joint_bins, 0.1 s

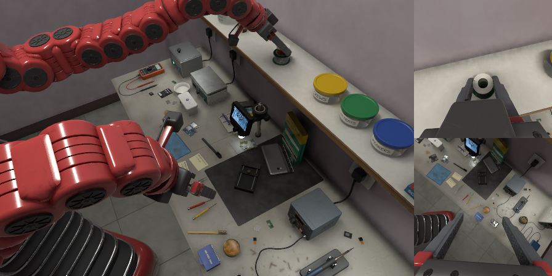R joints 35 33 -30 8 30 -36 140, 647 67 489, 8 42 -91, 99 -17 1, 80. L joints 57 31 -16 6 -6 -25 11, 749 605 467, 53 39 -75, 59 -81 0, 38. Torso joints 811. Camera 808 -188 975, -26 59 -76, 95 31 -8

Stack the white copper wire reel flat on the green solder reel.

128 128 128 128 128 128 128 255 128 128 128 128 128 128 128 203 128
